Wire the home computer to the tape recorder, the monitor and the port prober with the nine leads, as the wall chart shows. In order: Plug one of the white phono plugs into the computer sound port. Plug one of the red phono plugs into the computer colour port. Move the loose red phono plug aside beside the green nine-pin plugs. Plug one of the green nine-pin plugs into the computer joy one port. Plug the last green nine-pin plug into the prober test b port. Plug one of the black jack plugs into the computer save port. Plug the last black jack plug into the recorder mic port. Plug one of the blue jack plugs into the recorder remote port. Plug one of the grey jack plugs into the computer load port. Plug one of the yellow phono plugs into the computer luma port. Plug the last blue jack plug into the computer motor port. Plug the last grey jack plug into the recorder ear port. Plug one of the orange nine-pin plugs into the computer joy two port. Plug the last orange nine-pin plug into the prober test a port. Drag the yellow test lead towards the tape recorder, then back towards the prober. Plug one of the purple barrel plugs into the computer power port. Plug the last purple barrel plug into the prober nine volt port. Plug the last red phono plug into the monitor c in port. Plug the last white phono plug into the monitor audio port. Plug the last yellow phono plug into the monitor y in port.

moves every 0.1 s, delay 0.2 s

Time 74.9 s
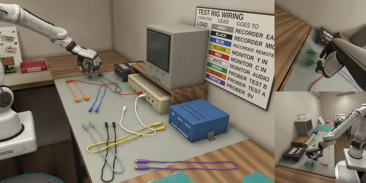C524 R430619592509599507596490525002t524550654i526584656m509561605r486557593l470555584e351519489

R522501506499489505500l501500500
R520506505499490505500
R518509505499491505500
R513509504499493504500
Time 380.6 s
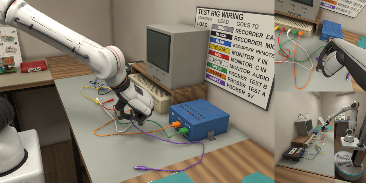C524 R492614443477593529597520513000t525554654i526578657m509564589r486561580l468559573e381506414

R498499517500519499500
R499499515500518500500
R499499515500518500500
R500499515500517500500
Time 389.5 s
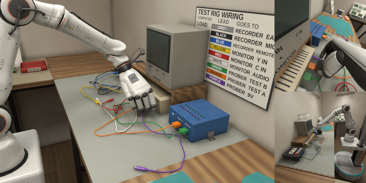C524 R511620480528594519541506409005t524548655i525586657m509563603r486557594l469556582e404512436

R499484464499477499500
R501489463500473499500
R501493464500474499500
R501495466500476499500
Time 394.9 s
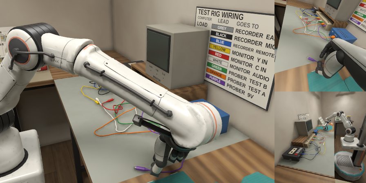C524 R511623390470595507525500597005t524547654i525586657m509562605r486557594l470556584e437531390

R481508505500499500500
R486511503
R492512502
R496510501
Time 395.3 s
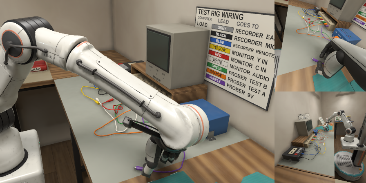C524 R504627392470595507524500597005t524547654i525586657m509562605r486557594l470556584e432527391

R497507501
R497504501
hold
hold
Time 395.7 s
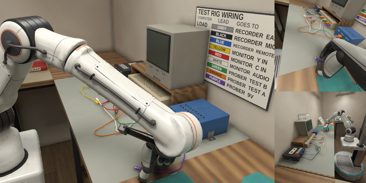C524 R503631392470595507524500597005t524547654i525586656m509562605r486557594l470556584e433528391

Rt501502501i500498501
Rt500504501i500496501
Ri500495500
Rt500504500i500495500
Ri501495500
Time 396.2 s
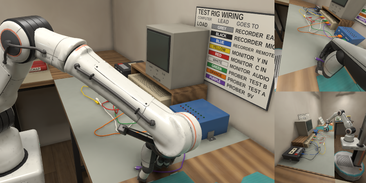C524 R502630392470595507524500597002t524550655i526583657m509562605r486557594l470556584e433527391

Rt500503500i501495500
Rt501503498i501496498m500500499r500500499
Rt501512493i502488492m500500496r500500496l500500497
Rt503521488i504480487m500500495
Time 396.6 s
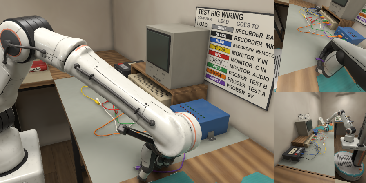C524 R502630392470595507524500597000t525552655i526579657m509562605r486557594l470556584e433527391

Rt503522488i504479487m500500495r500500496l501501496
R499499500t503523488i504479487m500500495r500500496l501501496
R499495500m500500496r500500496
R499490501t503522489i504480488m500500496r500501496l500501497
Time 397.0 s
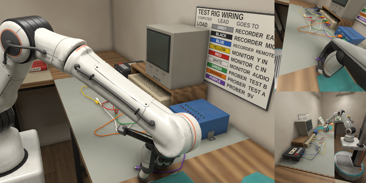C524 R502631392470595507524500597000t525553653i527578655m509562599r486557589l470557580e433528391

R500485502t502517491i502484491m500500496r500501496l500501497
R500483502t502513494i502487494m500500496r500501496l500501497
R500483503t501509495i501491495m500500496r499501496l500501497
R500485504m500501496r499501496l500501497
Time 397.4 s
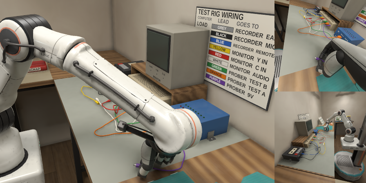C524 R502627393470595507524500597000t525553654i527578656m509562594r486558584l470558576e432527392

R500488505t502510495r499502498
R500491503m500502498r500502499
R499495502
R499498501
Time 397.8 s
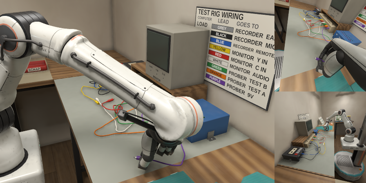C524 R503621394470595507524500597000t524553654i526578656m509563589r486559580l469559573e430525393

hold
hold
R501496505499501502500
R503493511496502503500
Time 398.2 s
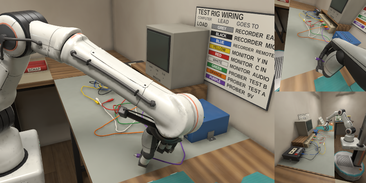C524 R503620394470595507524500597000t525553654i526578656m509564588r486560580l469559572e430525393

R505493515491506507500
R505494515486510510500
R506495516482512512500t502512495i502490495m500500501r499501499
R506494516481514511500t502514493i502487493
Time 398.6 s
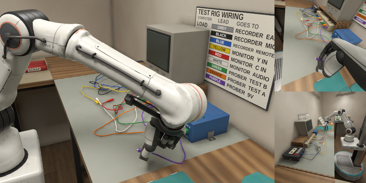C524 R504618398462592501529511595000t525553654i526578656m509564588r486560580l469559572e430524396

R505495516481516509500t503517491i503485491
R504494516481517507500t503519490i504483489
R505494516481518505500t503521489i504481488
R505494515482519504500t504523487i505478486
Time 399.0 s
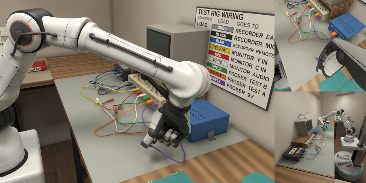C524 R506616405444581485546546576000t525553654i526578656m509564589r485561579l469559572e432524404

R504494515482520502500
R503495515482520500500t504524487i505477486
R503495515483520498500
R503495514484520497500
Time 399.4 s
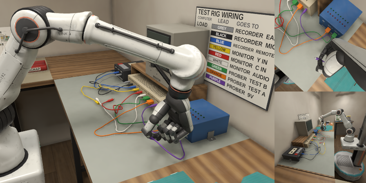C524 R508613411435573482562566544000t525553654i526578656m509564589r485561579l469559572e431522411

R503495514484520495500
R503496515484520494500
R502497515485520493500
R502497515486520491500
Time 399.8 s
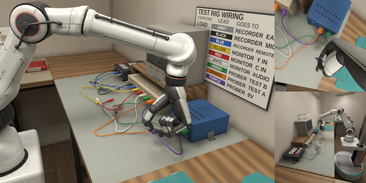C524 R510612418433573485573568506000t525553654i526578657m509564589r485561579l469559572e428520416

R502497515487519489500
R501498515488518489500
R501498515489517488500
R501499515490517487500
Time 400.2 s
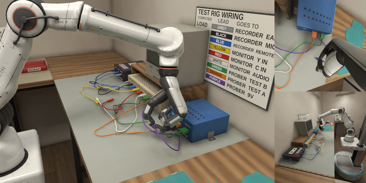C524 R511611424439579488578557475000t525553654i526578657m509564589r485561579l469559572e424518420

R501500514491516485500
R500502514492516485500
R500502515493515484500
R500502515493514483500
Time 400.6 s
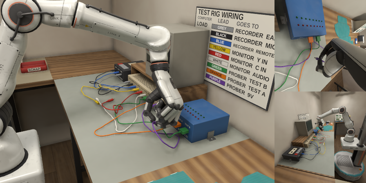C524 R513612431456589490577532445000t525553654i526578657m509564589r485561579l469559572e417515425

R500502514495513483500
R499504514496512483500
R500504513497512482500
R500504513499511481500
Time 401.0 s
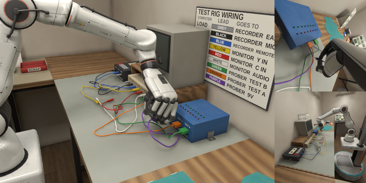C524 R514614437477597489569508428000t525553654i526578657m509564589r485561579l469559572e412513428

R501505513500510481500
R501505513501509481500
R503505512502508481500
R503505510503508481500t504523487i505478486
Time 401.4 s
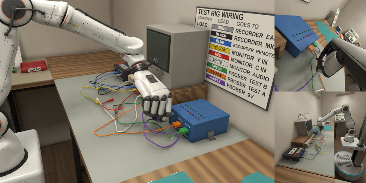C524 R517617443504599489557489418000t525553654i526578657m509564589r485561579l469559572e408512430

R504506509505508482500t503519490i504482489m500500499r500501499
R505506508505506484500t503521488i504480487
R508507507504504488500t503519490i504482489
R510507507503503493500t503518490
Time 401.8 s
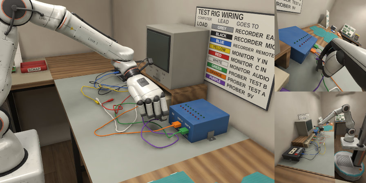C524 R520619447529595493543480412000t525553654i526578657m509564588r486561579l469559572e407512432

R511505505t502514493i503486492m500501499r500501499l500501499
R510504504t501511495i502489494
R506502502m500500501
Rl501499501
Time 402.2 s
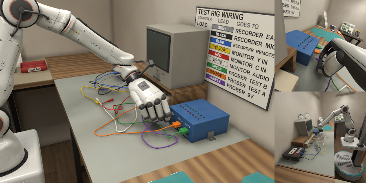C524 R525622450535594494539480410000t525553654i528578657m509565587r486562578l468560571e411514435

R499499499r500500501
hold
hold
hold
hold
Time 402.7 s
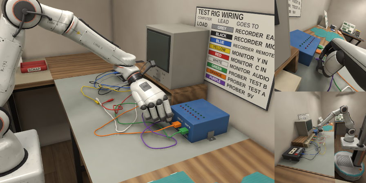C524 R526622451535594494539480410000t525553655i526578657m509564589r486562579l469559572e412515435

R500499498
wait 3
R500498500
hold
R501498501
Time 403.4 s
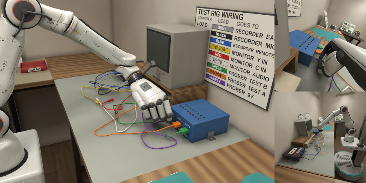C524 R526622450535594494539480410000t525553655i526578657m509564589r486562579l469559572e412515435

R503499501
R503499501
R502499500
R502499500
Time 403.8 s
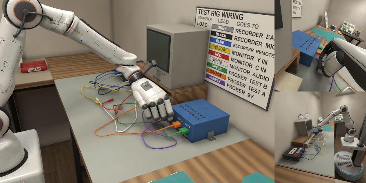C524 R527622451535594494539480410000t525553655i526578657m509564589r486562579l469559572e413515435

R502499501
R502499501
R503499501t503514493i503487492
Rt503517491i503484490
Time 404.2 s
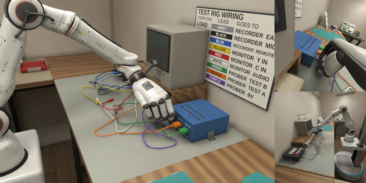C524 R528622451535594494539480410000t524553655i526578657m509564589r486562579l469559572e414515436

Rt504519490i504482489
Rt504521489i500478486
Rt506522487i499476483
Rt507524486
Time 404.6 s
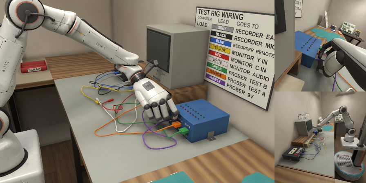C524 R529622451535594494539480410000t522554654i527578657m509565589r486562579l469559572e414516436

hold
hold
R496499498
R493499496500500499500
R495499498500500498500t507522487i504477485
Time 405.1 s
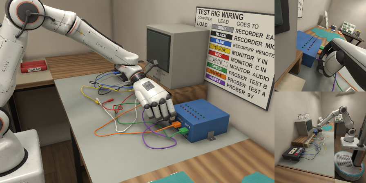C524 R529622452535594494539480410000t522554654i527578657m509565589r486562579l469559572e414516436

R499500500501501498500t507518490i503481488m500500499r499500498l500501499
R499500499501501498500t506514493i502485491m500501497r499501497l500501498
R497500498501501498500t506511495i501488493m500500498r499501498
R498499499t505511494i502489493m500499500r500501500l501500500
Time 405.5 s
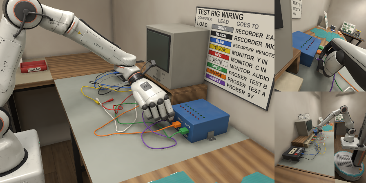C524 R527622451537593494538479410000t523554655i527578657m509565588r486562578l468560571e413515436

R500499500m500499502r500500501
hold
R500500499
hold
